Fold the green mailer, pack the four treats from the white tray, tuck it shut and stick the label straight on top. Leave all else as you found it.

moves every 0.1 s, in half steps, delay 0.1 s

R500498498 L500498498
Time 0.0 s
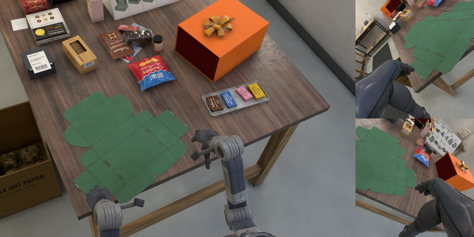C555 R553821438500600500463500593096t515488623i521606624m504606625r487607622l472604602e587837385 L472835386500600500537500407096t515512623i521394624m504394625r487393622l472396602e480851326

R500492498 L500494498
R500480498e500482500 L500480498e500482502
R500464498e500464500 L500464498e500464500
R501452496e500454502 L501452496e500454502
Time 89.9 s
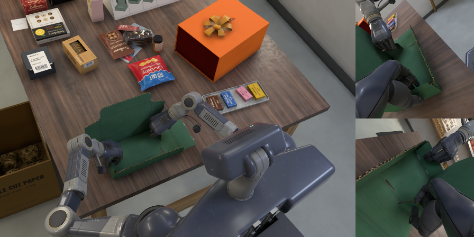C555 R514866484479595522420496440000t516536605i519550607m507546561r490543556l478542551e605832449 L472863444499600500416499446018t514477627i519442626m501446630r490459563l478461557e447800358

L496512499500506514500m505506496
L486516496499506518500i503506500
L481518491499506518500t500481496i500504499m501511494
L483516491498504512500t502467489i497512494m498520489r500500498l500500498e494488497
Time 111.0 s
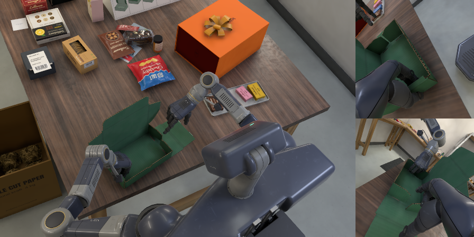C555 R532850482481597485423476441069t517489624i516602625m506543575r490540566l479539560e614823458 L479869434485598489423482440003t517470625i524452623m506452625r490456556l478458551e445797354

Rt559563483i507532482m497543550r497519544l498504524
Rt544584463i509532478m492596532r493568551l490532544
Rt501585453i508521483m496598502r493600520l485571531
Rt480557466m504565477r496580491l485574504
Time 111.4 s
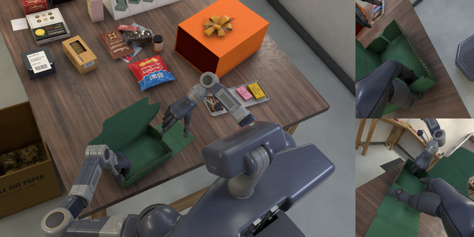C555 R532850482481597485423476441041t579577590i524636605m499629620r484603621l473572604e614823458 L479869434485598489423482440003t517470625i524452623m506452625r490456556l478458551e445797354

Rt483525485i502505495l488546486
Rt489507498i500501498m504508493r500511491
R500502498502500502500t495503499i500500499r499507493l498507493
R493532493501504518500i500502497l499506494
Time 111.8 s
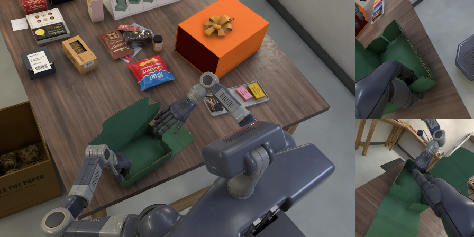C555 R532850482481597485423476441029t558603575i526640601m504653602r483642600l461619590e614824457 L479869434485598489423482440003t517470625i524452623m506452625r490456556l478458551e445797354

R484572485502510539500i501504496 Lt509452474m497522484
R482594483503512543500t501500500
R486598488503508533500e493544438
R493584493501504518500i500500499e492520470
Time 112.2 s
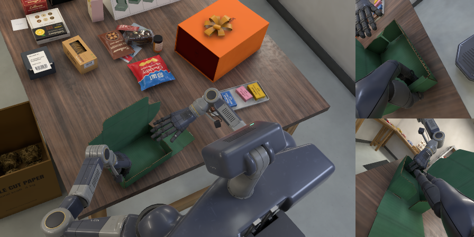C555 R528868479455588489428456446030t558603574i527644597m505653602r482645597l460623585e614835442 L479869434485598489423482439003t517470625i524452623m506452625r490456556l478458551e445798354

R498562498t499500500i500501499
R498534498t499500500i500500499
R500518498t498501500
Ri502496505
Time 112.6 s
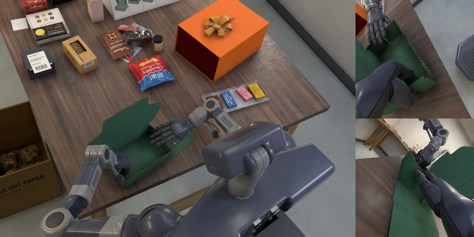C555 R527875479451586489430453447032t556604574i525648590m505653602r482645597l460623585e612836441 L479869434485598489423482440003t517470625i524452623m506452625r490456556l478458551e445797354

Ri503494508
Rt500500501i503493509
Rt501499500i503492511
Ri504491511 Lt508458480i495513493m497519487r500501500
R500510498499496492500i504491511 L500500500500496498500t503481494i498505497m499509495
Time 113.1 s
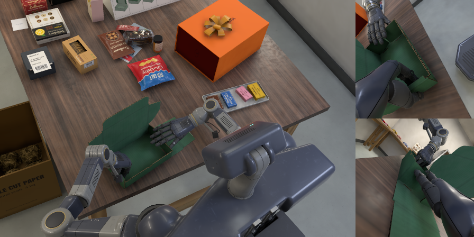C555 R527875479451586488430453447033t557603574i525648590m505653602r482645597l460623585e612836441 L479869434485598489423482440003t517470625i524452623m506452625r490456556l478458551e445797354

R500514498492490487500t498501500i504492510 L498490500503492496500t500501500i500499500m500499500r500499500
R499516496486486484500i504492509 L496482501503492496500t500502500i501498500m500498500r500500499
R499516496487486482500t498501500i503492510 L494476501503492494500t500502500i501497500m499497500r500500499
R501516496492492485500t501500500i503491510 L496480499505494495500t501501499i501496500m500496500r500501499
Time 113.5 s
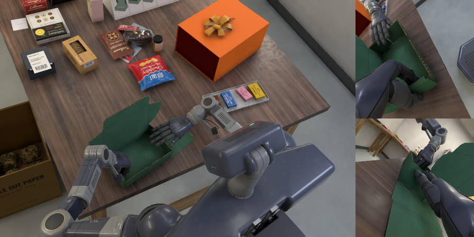C555 R527876479458587477430452447031t556604574i527646593m505653602r482645597l461625583e609832449 L479867435488599490424484437010t517475626i524450623m507450625r490455557l478458551e444797352

Rt500500501i502491510l499497503 L498484500505496495500t500503498i501488501m501483500r500501502l500502502
R501512492l498495505 Lt499505498i502484502m500480499r500503505l501502503
Rt501500500l497495506 Lt498503498i499485502m499479498r500504509l501502505
Rl497497504 Li498489501m499492500r500502506l500500504
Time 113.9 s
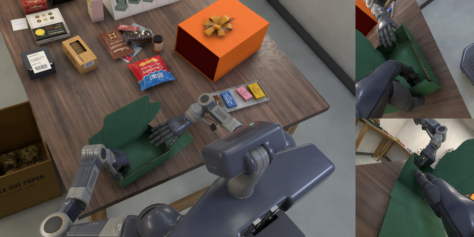C555 R527876479460588473430452447029t556604575i526641599m505653602r482645597l461625582e608832450 L478865435490599492425487435033t516481624i526435625m507432625r490458560l479460554e444798351

R503514494t499500500i504496505 Lt499498500i498493501m499500501r500500502l500500502
Ri504496504l498495506 L501498496t500497500i498497500m500499501r500500502l500500504
Rl499493508 L497498495502500498500t500490499i499505499m500501499r500501500l501500502
Ri505494506l499492509 L495500493i499507499m500501499
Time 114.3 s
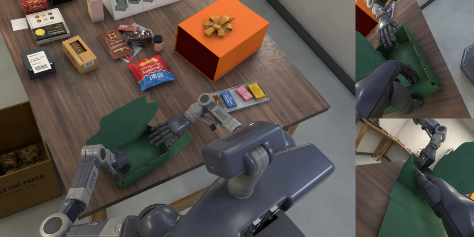C555 R527875479460588473430452447029t555604575i525643598m505653602r482645597l459626581e608832450 L478864435491599492425488434039t515480624i524427626m506426625r490459565l478461558e444798349

Ri505496504 L495500493r500500498l500500499
Rl500493507 Lt501494499i500506499m500501500l500500498
R503520492503496492500i506497503 L500500498500500498500t501495500i500506499m500502500r500499498
Ri506497502l500494507 Lt501494500i500506499
